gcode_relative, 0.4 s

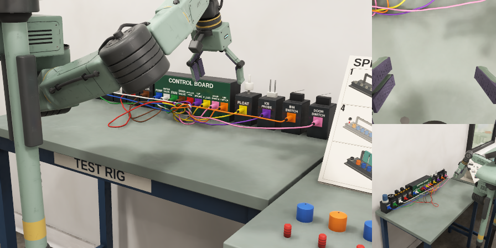R 607 -213 188, 36 4 -93, 13 -99 1, 113. Base. Camera -339 -953 394, 72 65 -26, 67 -74 1

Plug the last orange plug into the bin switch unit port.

G91 G1 X-14.9 Y3.4 Z1.5 A0.1 B-1.0 C0.1 S120.0
